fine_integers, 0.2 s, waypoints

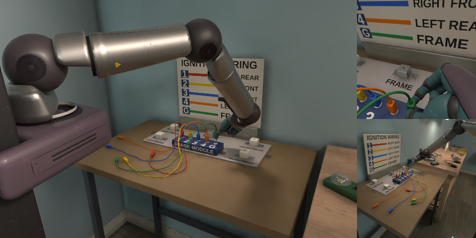R 668 -177 82, 4 66 -75, 100 -4 3, 1, tips 15 35 124, 16 57 125, 7 45 63, -10 43 56, -22 42 51. Base. Camera -294 -489 503, 84 43 -33, 44 -90 -5
66753,-17730,8160,-18327,-17872,-7245,131,1492,3497,12375,1587,5735,12518,665,4521,6302,-1043,4255,5581,-2193,4161,5053,0,0,0

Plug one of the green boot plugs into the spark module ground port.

66704,-17493,7868,-18314,-17986,-7440,57,1718,5379,11675,1916,3898,11736,659,4465,6314,-1058,4219,5596,-2149,4161,5039,-3,-4,0
